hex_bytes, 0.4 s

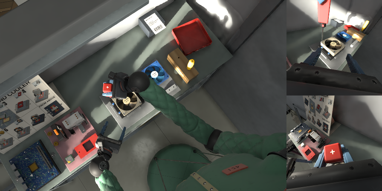R -167 1079 282, -74 67 4, 5 0 100, 42. L -132 1186 118, 28 38 88, 95 0 -30, 81. Base. Camera 2135, 0 97 23, 100 0 0

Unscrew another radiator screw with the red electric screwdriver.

7918EF6D3800800800B6B8028057FD800800800438800800800
